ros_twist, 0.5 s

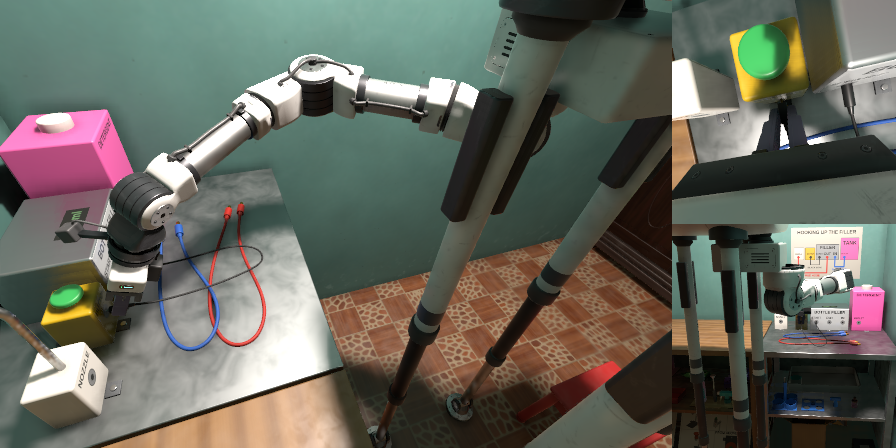R 259 695 59, -1 44 -90, 100 1 0, 11. Base. Camera -179 468 550, 71 -26 -65, -31 -95 4

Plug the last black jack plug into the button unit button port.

twist: {linear: {x: 0.000, y: 0.018, z: 0.000}, angular: {x: 0.03, y: 0.00, z: -0.01}}
gripper: {position: 0.000}
cmd_vel: {linear: {x: 0.000, y: 0.000}, angular: {z: 0.000}}
